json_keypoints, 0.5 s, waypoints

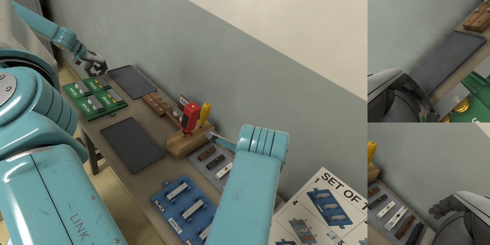R 405 -441 264, 0 0 -100, 100 0 0, 96, tips 15 -12 123, 21 106 124, 4 106 125. L 417 352 44, 0 0 -100, -100 0 0, 1, tips 18 -33 106, 19 -55 109, 7 -44 70. Base. Camera 42 -502 706, 56 44 -71, 73 -66 17
{"right": {"points": [405.0, -440.3, 383.6, 347.3, -440.6, 263.4, 463.3, -440.5, 263.7], "thumb": [15.0, -12.0, 123.1], "index": [21.2, 105.6, 124.3], "middle": [4.0, 106.3, 125.3]}, "left": {"points": [416.7, 351.7, 163.6, 406.4, 351.9, 43.6, 427.7, 351.9, 43.6], "thumb": [17.7, -33.0, 106.4], "index": [18.6, -55.0, 108.7], "middle": [6.5, -43.7, 70.4]}, "base": [0.0, 0.0, 0.000]}

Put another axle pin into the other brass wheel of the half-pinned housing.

{"left": {"points": [417.0, 351.6, 154.9, 407.1, 351.8, 34.9, 427.5, 351.7, 34.9], "thumb": [17.6, -33.9, 105.7], "index": [18.6, -51.9, 106.5], "middle": [6.4, -43.5, 71.0]}}
